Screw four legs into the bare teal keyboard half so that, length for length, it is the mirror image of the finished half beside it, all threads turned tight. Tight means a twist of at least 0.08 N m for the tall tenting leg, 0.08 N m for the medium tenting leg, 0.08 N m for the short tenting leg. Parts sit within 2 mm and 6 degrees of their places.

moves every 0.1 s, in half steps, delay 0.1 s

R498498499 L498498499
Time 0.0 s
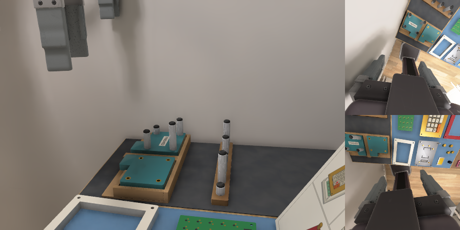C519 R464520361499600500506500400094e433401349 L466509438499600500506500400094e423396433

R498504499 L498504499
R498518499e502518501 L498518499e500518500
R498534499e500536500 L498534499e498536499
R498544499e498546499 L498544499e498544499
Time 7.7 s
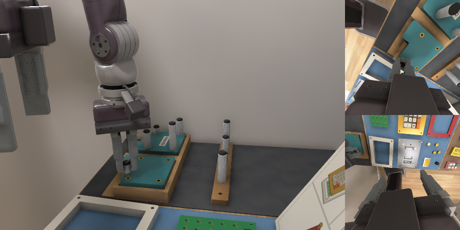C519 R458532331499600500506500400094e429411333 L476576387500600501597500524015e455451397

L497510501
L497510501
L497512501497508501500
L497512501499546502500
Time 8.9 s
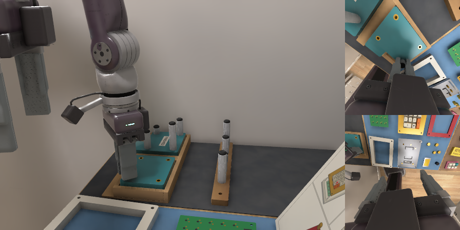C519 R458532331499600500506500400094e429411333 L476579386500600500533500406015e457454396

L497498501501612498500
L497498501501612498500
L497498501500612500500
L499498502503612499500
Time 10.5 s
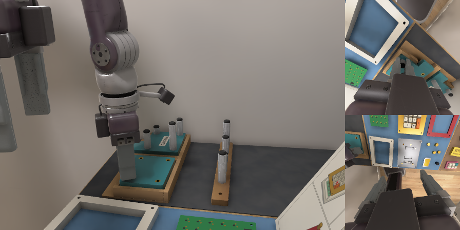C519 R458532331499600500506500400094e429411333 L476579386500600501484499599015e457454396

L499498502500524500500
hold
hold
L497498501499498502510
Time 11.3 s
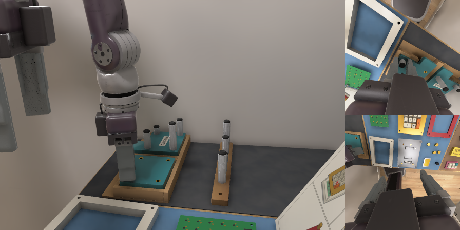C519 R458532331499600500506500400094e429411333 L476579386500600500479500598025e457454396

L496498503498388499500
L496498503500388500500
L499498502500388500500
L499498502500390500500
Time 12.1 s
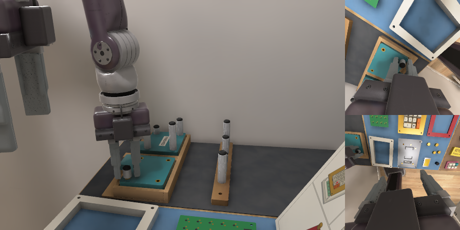C519 R458532331499600500506500400094e429411333 L476579387500600500404500471025e457454396

L497498501500388500500
L497498501498388499500
L497498501498388499500
L499498502497388501500
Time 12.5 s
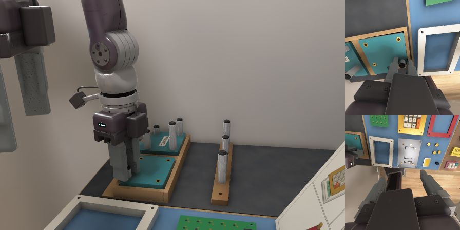C519 R458532331499600500506500400094e429411333 L476579387500600500457501410025e456454396

L499498502497388501500
L499498502500390500500
L497498501500390500500
L497500501498388499500
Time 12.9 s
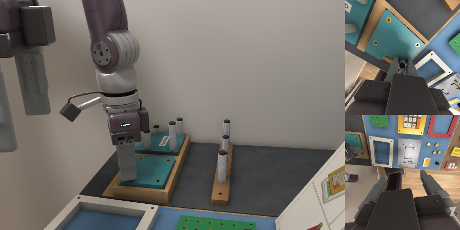C519 R458532331499600500506500400094e429411333 L476579387500600501537501407025e456454396

L497500501498388499500
L499498502497388501500
L500498500497388501500
L499498502500388500500
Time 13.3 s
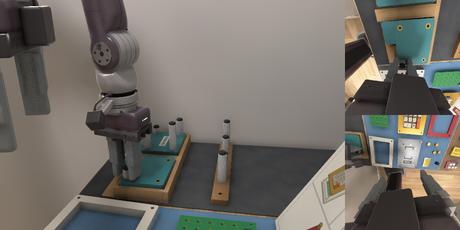C519 R458532331499600500506500400094e429411333 L476579387500600500594500465025e456454396

L497498501500388500500
L497498501498388499500
L497498501498396499475
L499498502500432500500
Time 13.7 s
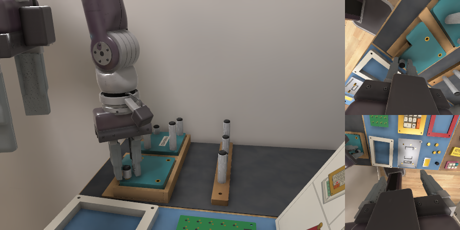C519 R458532331499600500506500400094e429411333 L476579386500600500589500545025e456454396

L499500502500480500500
Re498500499 L499500502500540500500e506498497
L497500501500588500500
L497500501502610501500
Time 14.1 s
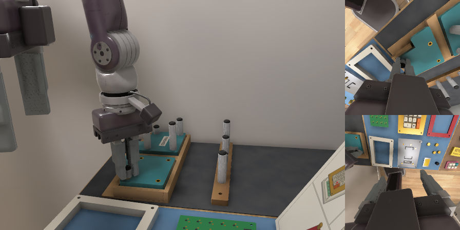C519 R458532331499600500506500400094e429411333 L476579386500600500590500544015e456454396

L497500501501614498500
L497500501501614498500
L499500502500612500500
L499500502502612501500
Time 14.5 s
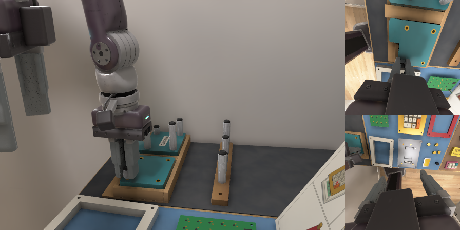C519 R458532331499600500506500400094e429412333 L476579386500600500593500462015e457454396

L499500502501612498500
L499500502501612498500
L497500501500612500500
L497500501502614501500
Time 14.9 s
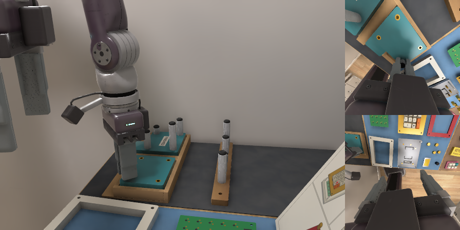C519 R458532331499600500506500400094e429412333 L476579386500600500535500406015e457454396

L499500502503612499500
L499500502501612498500
L499500502500612500500
L499500502502614501500
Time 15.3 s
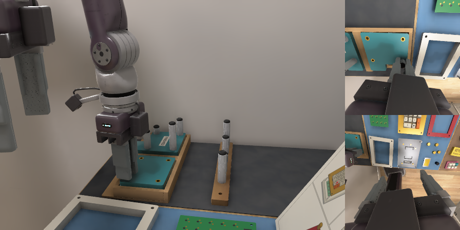C519 R458532331499600500506500400094e429412333 L476579386500600500453500412015e457454396

L499500502501612498500
L499500502501612498500
L499500502501612498500
L499500502501614498500
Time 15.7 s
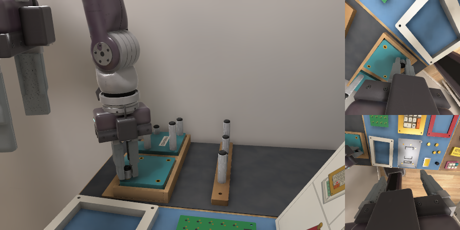C519 R458532331499600500506500400094e429412333 L476579386500600500403500475015e457454396

L499500502501614498500
L499500502501612498500
L499500502501612498500
L499500502501614498500
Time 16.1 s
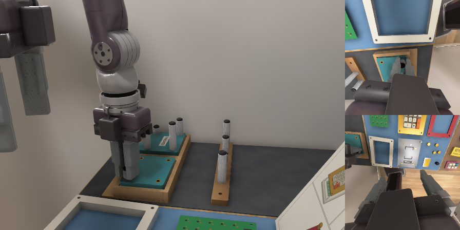C519 R458532331499600500506500400094e429412333 L476579386500600500417500555015e457454396

L499500502501614498500
L499500502501612498500
L499500502501604498500
L499500502501566498500
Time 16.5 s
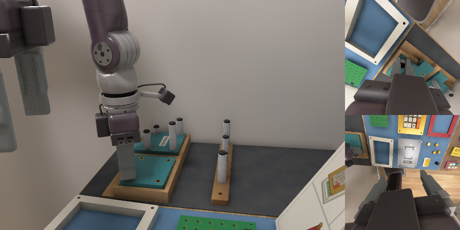C519 R458532331499600500506500400094e429412333 L476579386500600500485500599015e457454396

L499498502500524500500
L499498502500504500500
hold
hold
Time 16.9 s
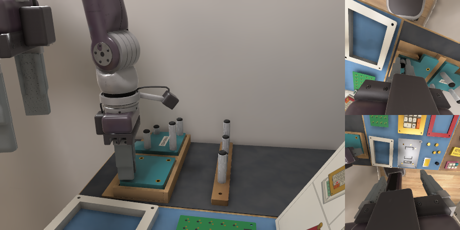C519 R458532331499600500506500400094e429412333 L476579386500600500504500600015e456454396

L497498501500498500510
L497498501500488500500
L499498502500450500500
L499500502498412499500
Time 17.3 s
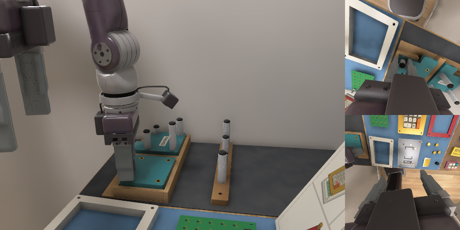C519 R458532331499600500506500400094e429411333 L476579386500600500496500600025e456454396

L497500501498392499500
L497498501500388500500
L499498502500388500500
L499498502500388500500
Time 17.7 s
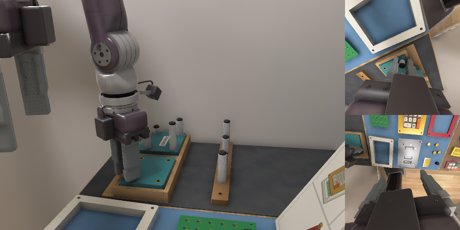C519 R458532331499600500506500400094e429411333 L476579386500600500427500568025e456454396

Re498500499 L499498502498388499500e506498497
L497498501498388499500
L497500501499388502500
L497498501499388502500
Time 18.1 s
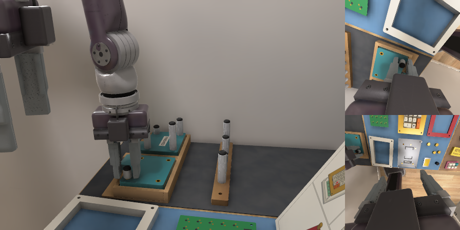C519 R458532331499600500506500400094e429412333 L476579387500600500400500491025e457454396

L499498502500388500500
L499498502498390499500
L497498501498390499500
L497498501500388500500
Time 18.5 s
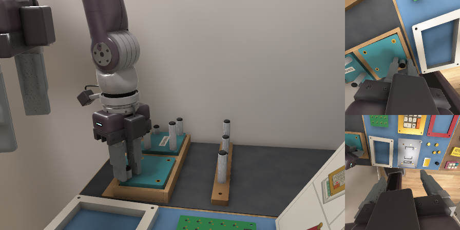C519 R458532331499600500506500400094e429412333 L476579387500600500439500421025e457454396

L497500501500388500500
L497500501497388501500
L497498501497388501500
L499498502498388499500
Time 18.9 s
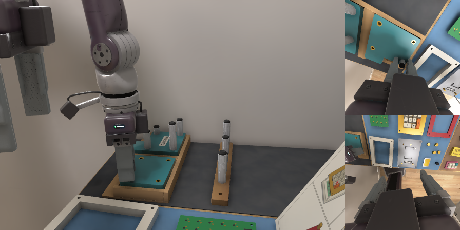C519 R458532331499600500506500400094e429412333 L476579386500600500517500401025e457454396

L499498502500388500500
L497498501500388500500
L497498501498388499500
L499498502498388499500
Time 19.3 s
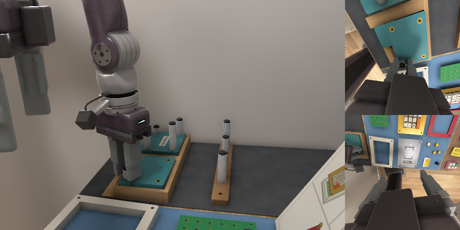C519 R458532331499600500506500400094e429412333 L476579386500600501584500446025e456454396

L499498502498388499500
L499498502500390500500
L497498501500390500500
L497500501498396499475
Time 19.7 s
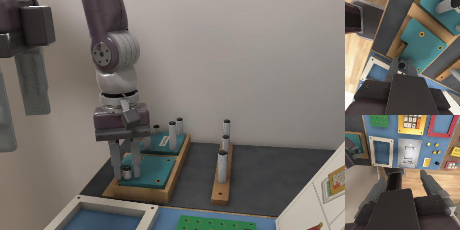C519 R458532331499600500506500400094e429412333 L476579387500600501597500525025e456454396

L497500501498430499500
L499498502500478500500
L497498501500540500500
L497498501500588500500
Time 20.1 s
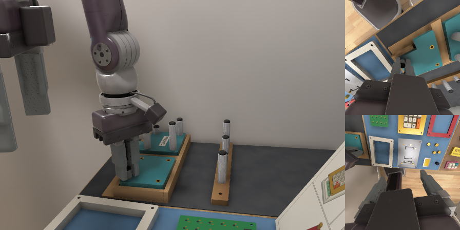C519 R458532331499600500506500400094e429412333 L476579386500600500581500558015e456455396

L499498502500610500500
L499498502500614500500
L499498502501612498500
L499498502501612498500
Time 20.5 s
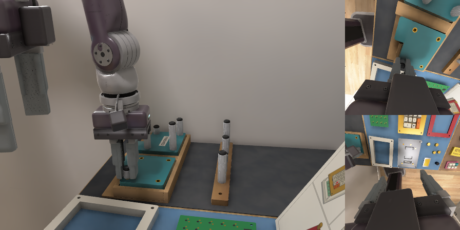C519 R458532331499600500506500400094e429412333 L476579386500600500598500482015e456455396

L499498502503612499500
L499498502501612498500
L497498501500612500500
L499498502500614500500
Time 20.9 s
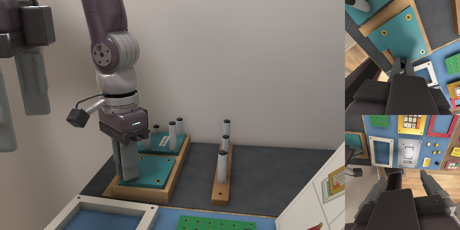C519 R458532331499600500506500400094e429412333 L476579386500600500553500415015e456455396

L499498502501614498500
L499498502501612498500
L497498501503612499500
L497498501503612499500
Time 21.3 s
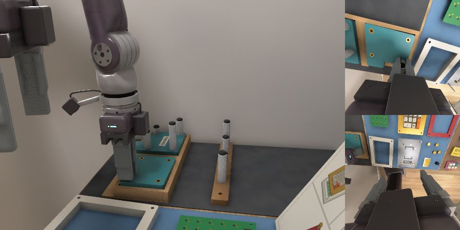C519 R458532331499600500506500400094e429412333 L476579387500600500473500404015e456455397

L497498501500612500500
L499498502500612500500
L499498502503614499500
L499498502501614498500
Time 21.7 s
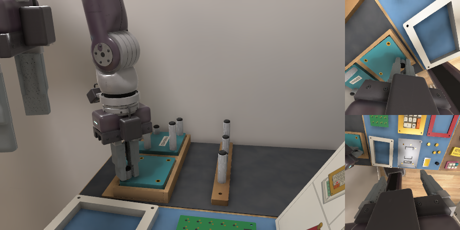C519 R458532331499600500506500400094e429412333 L476579386500600500410500456015e456455397

L499498502501612498500
L499498502501612498500
L499498502501612498500
L499498502501612498500
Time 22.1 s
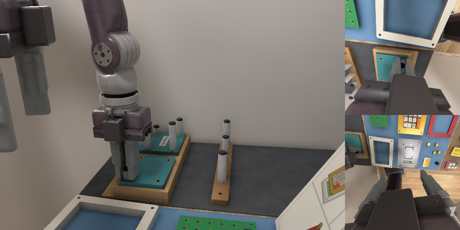C519 R458532331499600500506500400094e429412333 L476579386500600500407500537015e456455397

L499498502501614498500
L499498502501614498500
L497498501501612498500
L497498501501604498500
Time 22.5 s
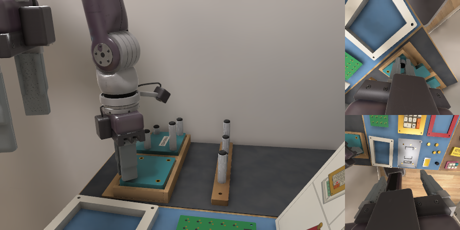C519 R458532331499600500506500400094e429412333 L476579386500600500465500594015e456455397

L499498502500566500500
L499498502500524500500
hold
hold
